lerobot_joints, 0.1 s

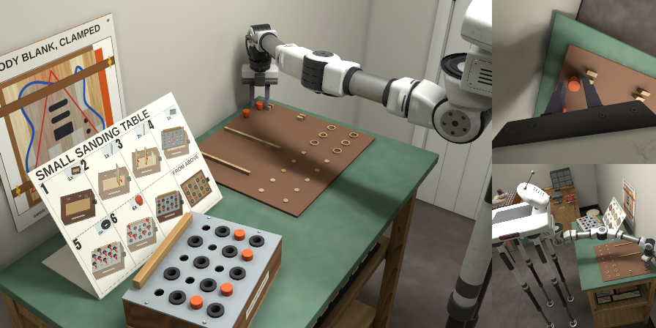R joints 1 88 99 37 84 82 19, 905 -232 888, 1 -1 -100, -84 -54 0, 33. Torso joints 688. Base. Camera 19 1117 1758, 47 -68 -57, -82 -57 0
{"j1.pos": 0.6, "j2.pos": 88.2, "j3.pos": 99.1, "j4.pos": 37.4, "j5.pos": 83.8, "j6.pos": 82.3, "j7.pos": 19.2, "grip.pos": 30, "t1.pos": 687.8, "forward.pos": 0.0, "left.pos": 0.0, "turn_left.pos": 0.0}

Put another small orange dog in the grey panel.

{"j1.pos": 0.6, "j2.pos": 88.2, "j3.pos": 99.1, "j4.pos": 37.5, "j5.pos": 83.8, "j6.pos": 82.3, "j7.pos": 19.2, "grip.pos": 0, "t1.pos": 687.8, "forward.pos": 0.0, "left.pos": 0.0, "turn_left.pos": 0.0}
